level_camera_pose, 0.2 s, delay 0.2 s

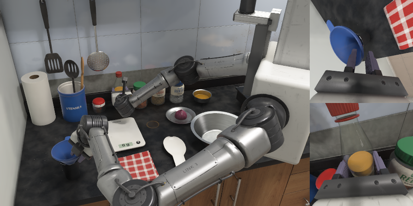R -169 757 1303, -22 10 97, 98 -1 22, 54. L -257 714 789, -42 88 24, 76 48 -44, 26. Base. Camera 849, 1 54 84, 100 -1 0
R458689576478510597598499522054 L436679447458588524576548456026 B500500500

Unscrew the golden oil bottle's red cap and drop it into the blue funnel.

R458683576478510597598499522049 L439671445
